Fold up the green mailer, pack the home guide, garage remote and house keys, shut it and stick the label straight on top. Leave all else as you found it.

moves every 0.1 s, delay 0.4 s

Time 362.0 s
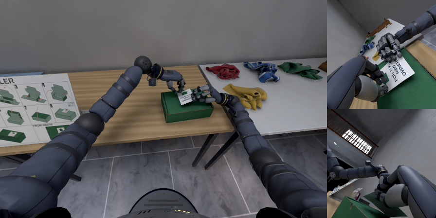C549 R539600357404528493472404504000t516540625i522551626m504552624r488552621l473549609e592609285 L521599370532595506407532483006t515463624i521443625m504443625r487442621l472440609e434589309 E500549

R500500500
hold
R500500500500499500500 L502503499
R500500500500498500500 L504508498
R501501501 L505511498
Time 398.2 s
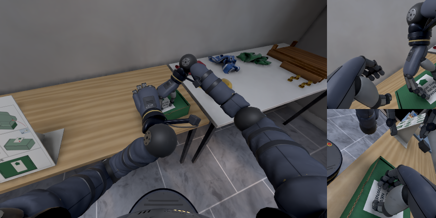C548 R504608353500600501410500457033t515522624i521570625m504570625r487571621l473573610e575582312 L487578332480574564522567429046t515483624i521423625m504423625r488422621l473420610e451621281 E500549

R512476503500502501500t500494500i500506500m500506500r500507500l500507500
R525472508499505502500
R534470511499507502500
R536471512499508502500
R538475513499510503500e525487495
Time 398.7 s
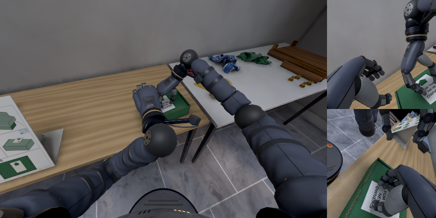C549 R504602352500600500410500457036t515521624i521573625m504573626r487573622l473575610e575580312 L487578332480574564522567429046t515483624i521423625m504423625r488422621l473420610e452621281 E500549

R540481515499511503500
R542486516499512503500 L500500500
R543488516500513503500
R543489516500513503500
R543489516499513503500
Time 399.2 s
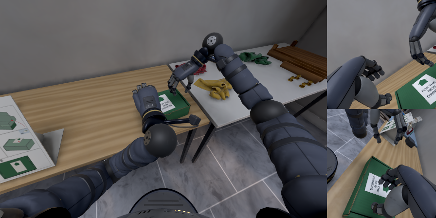C549 R523588359495600499404495472045t515517624i521577625m504577626r487578622l473580610e586574311 L487578332480574564522567429046t515483624i521423625m504423625r488422621l473420610e452621281 E500549

R543488517499513504500
R541489516500512503500
R527493510500508502500
R510497504
hold
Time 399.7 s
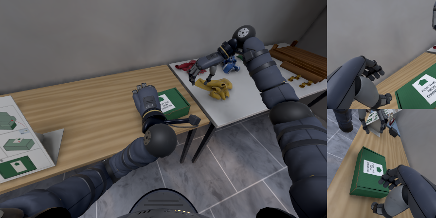C549 R545582367489599499401489495045t515517624i521577625m504577626r487578622l473580610e597571307 L487578332480574564522567429046t515483624i521423625m504423625r488422621l473420610e451621281 E500549

hold
hold
hold
hold
L500499499
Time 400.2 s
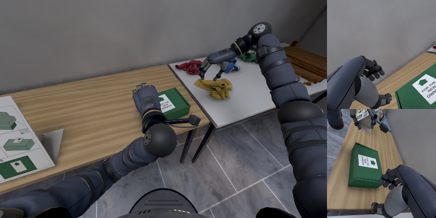C549 R555579371486599500401486504045t515517624i521577625m504577626r487578622l473580610e601568305 L487578332480574564522567429046t515483624i521423625m504423625r488422621l473420610e452621281 E500549

hold
hold
hold
hold
hold
hold
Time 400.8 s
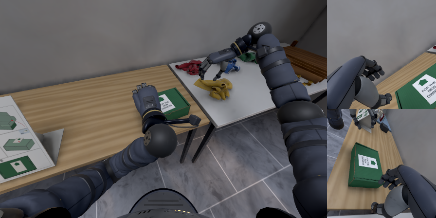C549 R554579371486599500401486504045t515517624i521577625m504577626r487578622l473580610e601568305 L487578332480574564522567429046t515483624i521423625m504423625r488422621l473420610e452621281 E500549

hold
hold
hold
hold
hold
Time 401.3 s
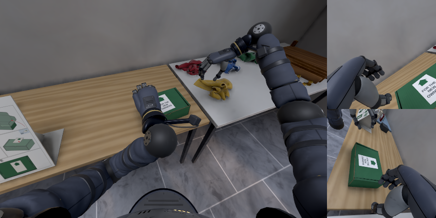C549 R554579371486599500401486504045t515517624i521577625m504577626r487578622l473580610e601568305 L487578332480574564522567429046t515483624i521423625m504423625r488422621l473420610e452621281 E500549

hold
hold
hold
hold
hold
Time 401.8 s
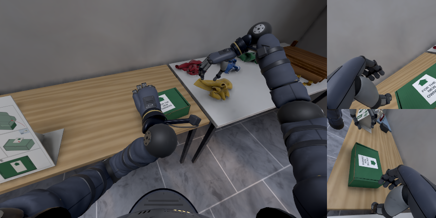C549 R554579371486599500401486504045t515517624i521577625m504577626r487578622l473580610e601568305 L487578332480574564522567429046t515483624i521423625m504423625r488422621l473420610e452621281 E500549

done
